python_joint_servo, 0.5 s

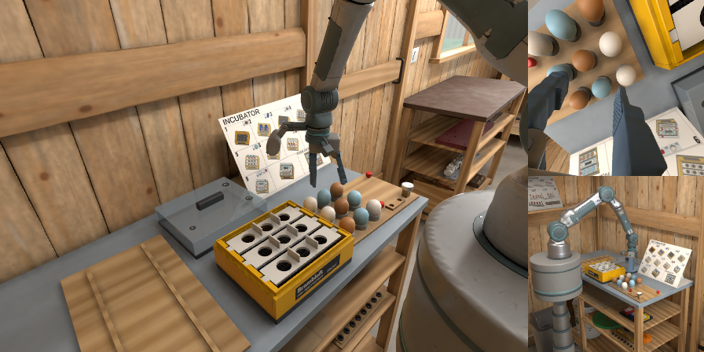R joints -3 52 103 0 26 30, 570 30 951, -1 0 -100, 46 89 0, 70. Torso joints 375. Base. Camera -115 449 1420, 82 -30 -49, -37 -93 -5
arm.servo_j([-0.054, 0.901, 1.794, 0.009, 0.456, 0.524])
arm.gripper.move(0.070)
torso.move(0.375)
base.move(0.000, 0.000, 0.000)

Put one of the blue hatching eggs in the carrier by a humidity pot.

arm.servo_j([-0.028, 0.970, 1.722, -0.002, 0.450, 0.567])
arm.gripper.move(0.049)
